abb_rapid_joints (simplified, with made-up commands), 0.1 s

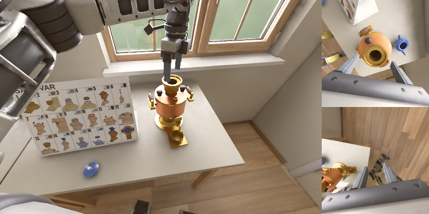R joints 0 125 17 119 -52 87 80, 319 -320 364, 0 0 -100, -73 -68 0, 42. L joints 105 12 -95 65 -76 94 127, 524 48 293, 0 0 -100, 96 -27 0, 90. Torso joints 399. Base. Head 11 46. Camera 119 15 523, 68 13 -72, 19 -98 0
T_ROB_R: MoveAbsJ [0.0,124.6,17.1,118.6,-51.7,86.7,80.1], v10, fine, tool0;
T_ROB_R: g_MoveTo 41.7;
T_ROB_L: MoveAbsJ [104.5,12.0,-94.9,65.2,-76.4,94.4,127.1], v10, fine, tool0;
T_ROB_L: g_MoveTo 90.3;
Set_torso [399.4];
Set_base [0.0,0.0,0.0];
Set_head [10.9,46.2];

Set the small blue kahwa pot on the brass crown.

T_ROB_L: MoveAbsJ [104.9,11.8,-93.8,64.5,-76.5,95.6,115.8], v80, fine, tool0;
Set_base [0.1,0.0,0.0];
